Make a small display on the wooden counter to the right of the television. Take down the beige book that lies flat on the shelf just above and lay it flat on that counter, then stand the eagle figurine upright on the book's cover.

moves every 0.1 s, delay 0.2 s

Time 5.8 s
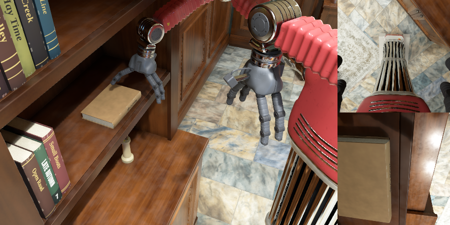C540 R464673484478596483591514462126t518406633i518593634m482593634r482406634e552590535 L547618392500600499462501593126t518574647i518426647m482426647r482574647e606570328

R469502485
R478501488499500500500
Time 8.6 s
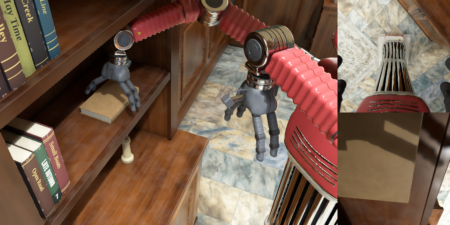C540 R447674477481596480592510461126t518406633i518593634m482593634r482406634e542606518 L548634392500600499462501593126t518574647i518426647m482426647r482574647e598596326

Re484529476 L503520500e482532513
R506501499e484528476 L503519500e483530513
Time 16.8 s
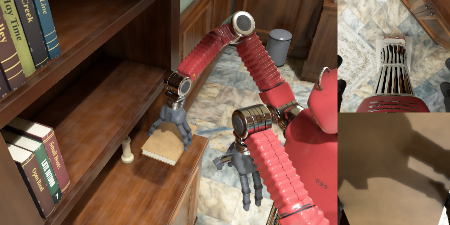C540 R499712466490599486590503457126t518425645i518573646m482572646r482426645e568628529 L548683392500600499462501593126t518574647i518426647m482426647r482574647e588656325

R503512500e487521490 L503514500e489524511
R503506500e487516490 L504509500e490518512
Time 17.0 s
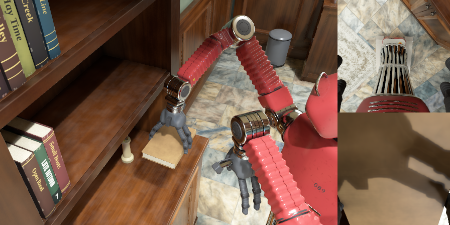C540 R499718466490599486590503457126t518425645i518573646m482572646r482426645e569634528 L548688392500600499462501593126t518574647i518426647m482426647r482574647e587663325

Re485510491 L504503500e491510511
R503498499500500501500
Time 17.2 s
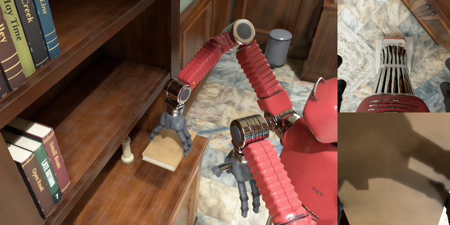C540 R499720466490599486590503457126t518426645i518573646m482572646r482426645e570636527 L548690392500600499462501593126t518574647i518426647m482426647r482574647e586666326

Ri500451505m500447503r500554504
R503499499
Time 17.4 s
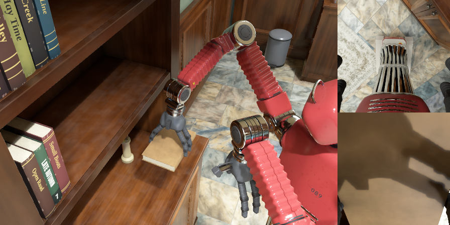C540 R499720466490598486590503457126t518425645i518573646m482572646r482426645e570636527 L548690392500600499462501593126t518574647i518426647m482426647r482574647e586666326

hold
R502500498
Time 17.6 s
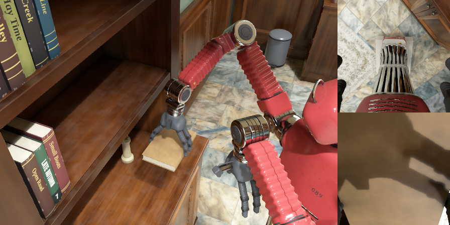C540 R499720466489598486590504457126t518426645i518573645m482572646r482426645e570636527 L548690392500600499462501593126t518574647i518426647m482426647r482574647e586666326

R501505497e475514496
R497512494500499500500e467522499 L503501500
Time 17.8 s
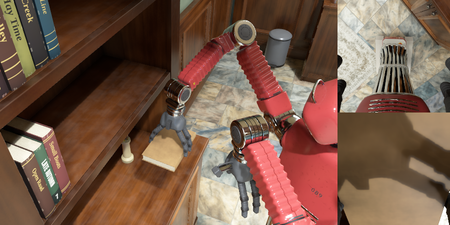C540 R499720466490598486590504457126t518426645i518573645m482572646r482426645e570636526 L548690392500600499462501593126t518574647i518426647m482426647r482574647e586666326

R492524490e459529496
R488534486500499500500e453534492
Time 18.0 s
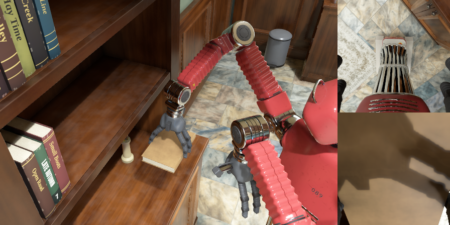C540 R498723465490598486591504458126t518426645i518573645m482573646r482426645e567639528 L548690392500600499462501593126t518574647i518426647m482426647r482574647e586666326

R486541485e453533485
R485546486
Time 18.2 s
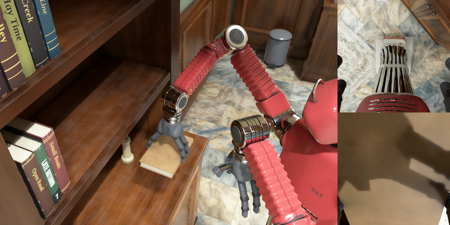C540 R495730462490599486591503459126t518426645i518573645m482573646r482426645e560644527 L548690392500600499462501593126t518574647i518426647m482426647r482574647e586667326

R485548489499499501500e458530476
R486547491e459538482
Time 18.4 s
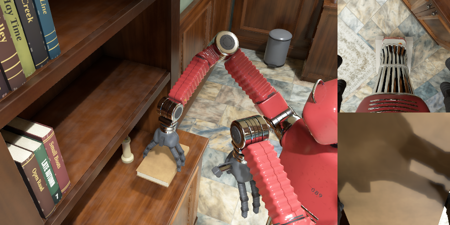C540 R491741459490599486591503459126t518426645i518573645m482573646r482426645e553648524 L548690392500600499462501593126t518574647i518426647m482426647r482574647e586667326

R486547495500499501500e462540482
R487549497
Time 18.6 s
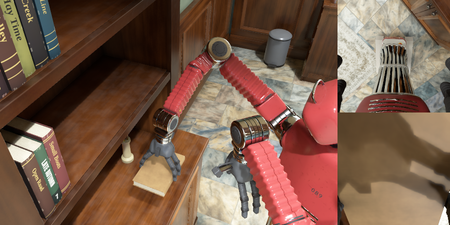C540 R487751457490598485591503459126t518426645i518573645m482573646r482426645e546654521 L548690392500600499462501593126t518574647i518426647m482426647r482574647e586666326

R487548496500499501500
R487546496
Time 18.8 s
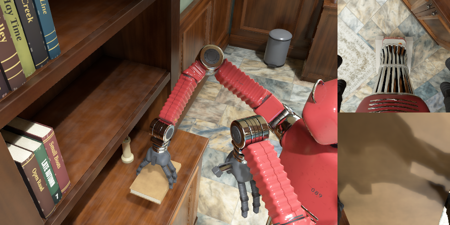C540 R484763456490598486592503460126t518426645i518573645m482573646r482426645e541660518 L548690392500600499462501593126t518574647i518426647m482426647r482574647e586667326

R490542497
R493537498
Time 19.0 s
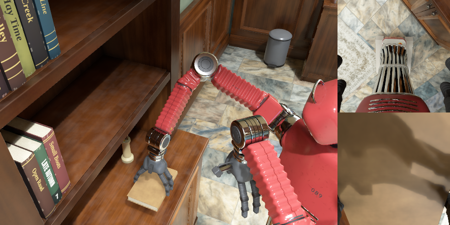C540 R480773455490598486592503460126t518426645i518573645m482573646r482426645e536665513 L548690392500600499462501593126t518574647i518426647m482426647r482574647e586666326

R497527499
R501518499
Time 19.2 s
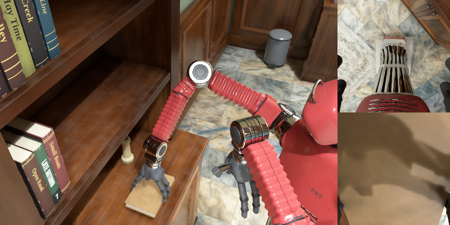C540 R478782455490598485592503460126t518426645i518573645m482573646r482426645e532670510 L548690392500600499462501593126t518574647i518426647m482426647r482574647e586666326

R503512499
R503508499
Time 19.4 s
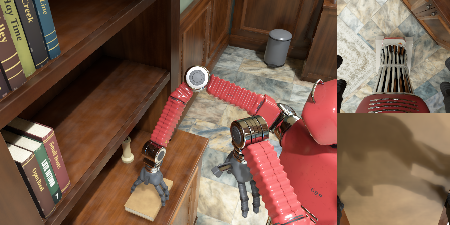C540 R477787455490598485592503460126t518426645i518573645m482573646r482426645e531672508 L548690392500600499462501593126t518574647i518426647m482426647r482574647e586666326

R503503499
hold
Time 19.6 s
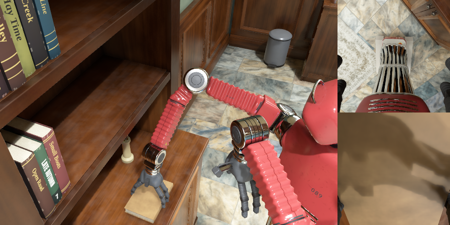C540 R477789455490598485592503460126t518426645i518573645m482573646r482426645e530673507 L548690392500600499462501593126t518574647i518426647m482426647r482574647e586666326

hold
R503502500500499501500t500520505i500469506m500465506r500535506
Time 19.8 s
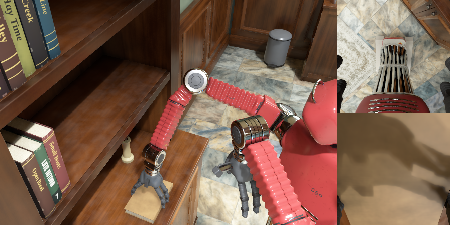C540 R477789455491599486592503460126t518426645i518573645m482573646r482426645e530673507 L548690392500600499462501593126t518574647i518426647m482426647r482574647e586666326

Rt500505502i500493503m500492503r500508503
R503501500500500501500t500499500i500500501m500500501r500500501
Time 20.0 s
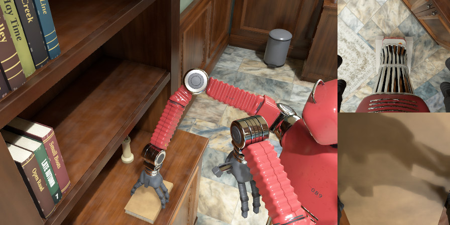C540 R477789455491599485592503461126t518425645i518573645m482573646r482426645e530674507 L548690392500600499462501593126t518574647i518426647m482426647r482574647e586666326

Ri500500501m500500501r500500501
Rt500500501i500499501m500500501r500500501
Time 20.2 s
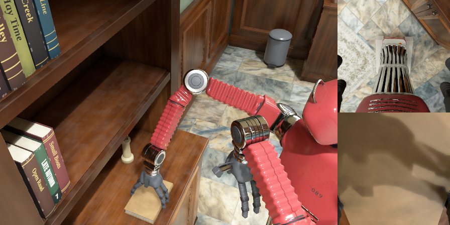C540 R477789455491598485592503461126t518424644i518575645m482575646r482424645e530674507 L548690392500600499462501593126t518574647i518426647m482426647r482574647e586667326

Ri500498501
Rt500498499i500501500m500501499r500499499
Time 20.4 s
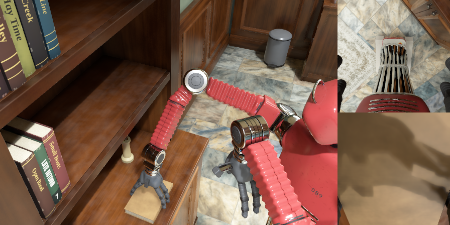C540 R477789455491598485592503461126t518422644i518577645m482576646r482422645e530674507 L548690392500600499462501593126t518574647i518426647m482426647r482574647e586667326

Rt500496497i500504498m500505496r500496497
Rt500494496i500506496m500508494r500494495
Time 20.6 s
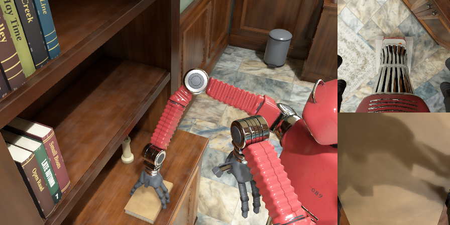C540 R477789455490598485592503461126t518421644i518578644m482577646r482422645e530674507 L548690392500600499462501593126t518574647i518426647m482426647r482574647e586667326

Rt500496498i500506497m500506496r500495497
R503500499t500499500i500503499m500503499r500498499
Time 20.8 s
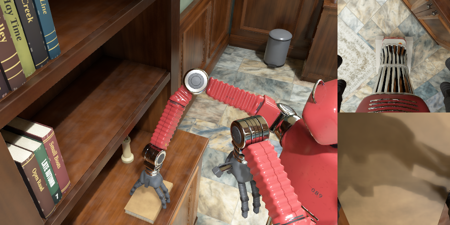C540 R477790455490598485592503461126t518418642i518580643m482580643r482419642e530674507 L548690392500600499462501593126t518574647i518426647m482426647r482574647e586667326

Rt500501501i500500501m500500501r500501501
R503498500t500502501i500498501m500499501
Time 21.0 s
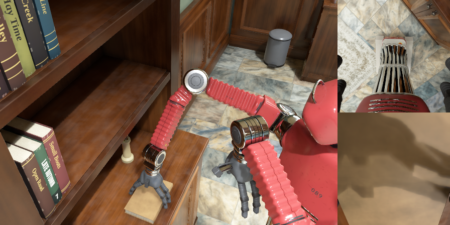C540 R477790455490598485592503461126t518416641i518584641m482583641r482416641e530674507 L548690392500600499462501593126t518574647i518426647m482426647r482574647e586667326

R503493500
R502486499
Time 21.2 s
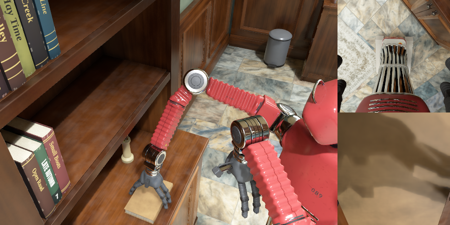C540 R478789455490598485592503461126t518417642i518583642m482583642r482417642e530673507 L548690392500600499462501593126t518574647i518426647m482426647r482574647e586667326

R502477499e499507504
R503473499
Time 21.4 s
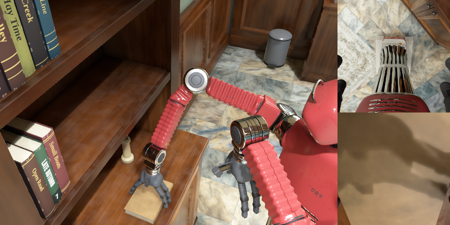C540 R477787455490598485592503461126t518418642i518582642m482582642r482418642e531672508 L548690392500600499462501593126t518574647i518426647m482426647r482574647e586667326

R503478500
R502486499
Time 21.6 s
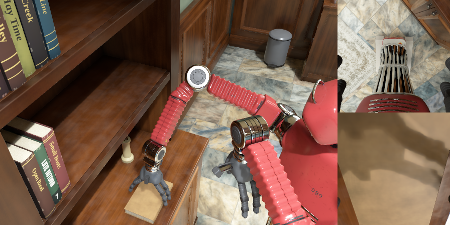C540 R478781455490598485592503461126t518418642i518582642m482582642r482418642e533670511 L548690392500600499462501593126t518574647i518426647m482426647r482574647e586666326

R502494499
hold
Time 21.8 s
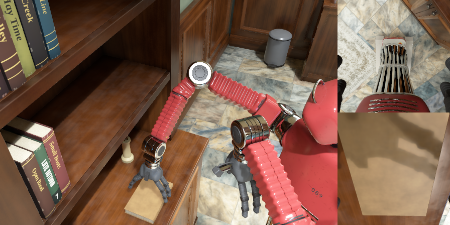C540 R478778455490598485592503461126t518418642i518582642m482582642r482418642e534668511 L548690392500600499462501593126t518574647i518426647m482426647r482574647e586667326

hold
hold
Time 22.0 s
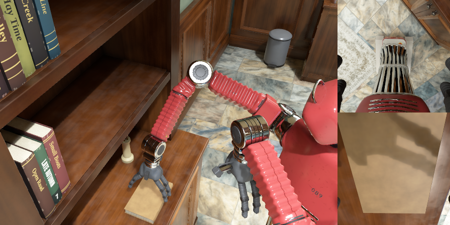C540 R477777455490598485592503461126t518418642i518582642m482582642r482418642e534668511 L548690392500600499462501593126t518574647i518426647m482426647r482574647e586667326

hold
R501499501500496501500i500498501m500499500
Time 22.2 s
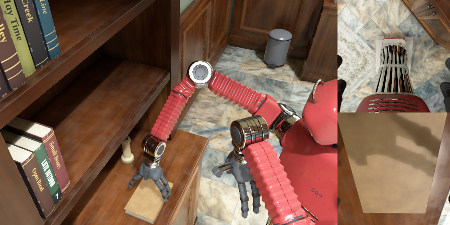C540 R477777455490598485592503461126t518418642i518582642m482582642r482418642e534668511 L548690392500600499462501593126t518574647i518426647m482426647r482574647e586667326

R500497503500492502500t500503502i500494503m500495503r500504503
R500496507500487503500t500507504i500491504m500492504r500508504
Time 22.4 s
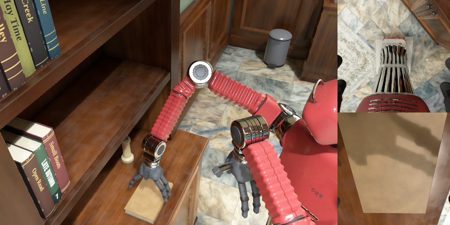C540 R477777455490598485593503463126t518418642i518582642m482582642r482418642e534668512 L548690392500600499462501593126t518574647i518426647m482426647r482574647e586667326

R500495509500483505500t500510504i500489503m500490504r500511504
R500495510500482505500t500510503i500489502m500489503r500512503
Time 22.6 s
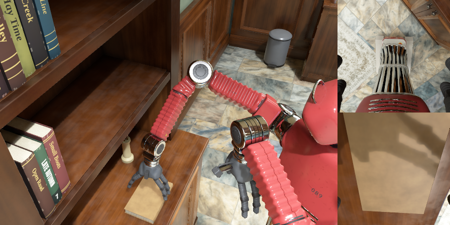C540 R477776456490598484596505472126t518421644i518578644m482578644r482421644e535669514 L548690392500600499462501593126t518574647i518426647m482426647r482574647e586667326

R500495510501482505500t500508501i500490501m500490501r500510501
R501495511500482505500i500491500m500490500r500509500
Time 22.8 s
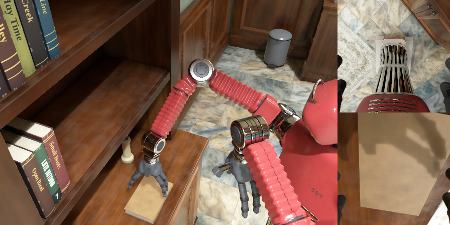C540 R476775458488598482599509485126t518428646i518570646m482572646r482428646e536670518 L548690392500600499462501593126t518574647i518426647m482426647r482574647e586667326

R502495512500482506500t500503500i500491500m500490500r500510500
R503496514500483506500t500505500i500490500m500490500r500510500
